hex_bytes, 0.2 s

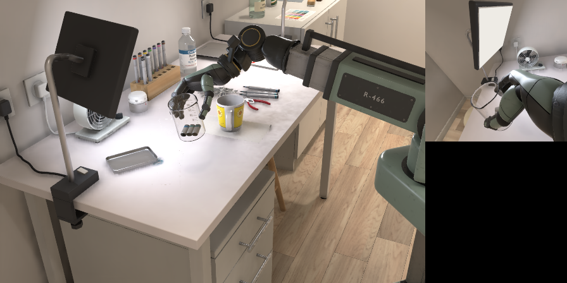R -76 494 1043, -31 67 -67, -87 9 49, 64, tips 15 6 125, 21 85 125, 4 85 125, -12 80 122. Camera 687, -2 48 87, 100 3 0

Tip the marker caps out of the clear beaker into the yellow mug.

6657DA65573E72E8FA7B9800800800800800800800800800800800800
